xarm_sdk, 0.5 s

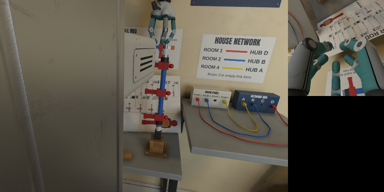R 573 -39 440, -1 0 -100, 89 45 -1, 34, tips 0 -24 147, 24 -8 147, 15 21 147, -15 21 147, -24 -7 147. Base. Camera -158 -175 422, 92 25 -31, 28 -96 5
arm.set_servo_cartesian([573.5, -38.9, 440.3, -179.4, -0.5, 116.6])
arm.set_gripper_position(184)
arm.move_thumb(0.0, -24.4, 147.0)
arm.move_index(24.1, -8.0, 146.7)
arm.move_middle(15.2, 20.6, 147.1)
arm.move_ring(-14.8, 20.5, 147.0)
arm.move_little(-23.9, -7.5, 146.8)
base.move(0.0, 0.0, 0.0)

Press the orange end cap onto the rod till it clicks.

arm.set_servo_cartesian([576.1, 81.0, 411.6, -180.0, -2.1, 115.9])
arm.set_gripper_position(186)
arm.move_thumb(0.0, -24.9, 146.2)
arm.move_index(24.2, -8.2, 146.0)
arm.move_middle(15.3, 21.2, 146.3)
arm.move_ring(-15.5, 20.7, 146.2)
arm.move_little(-23.8, -7.4, 146.8)
